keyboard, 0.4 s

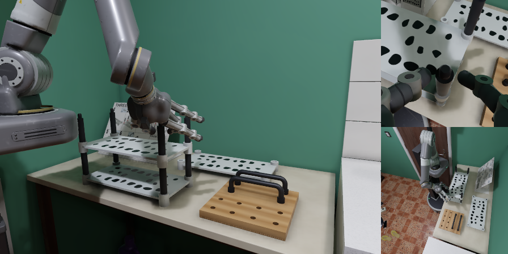R -94 160 759, 11 65 75, 99 -1 -14, 35, tips 0 -30 176, 30 120 162, 0 28 178, -30 117 163. Camera 410, 0 20 98, 100 2 0

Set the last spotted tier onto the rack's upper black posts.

> r33 s5 k2 q3 l1 index 0 3 -3 ring 0 2 -1
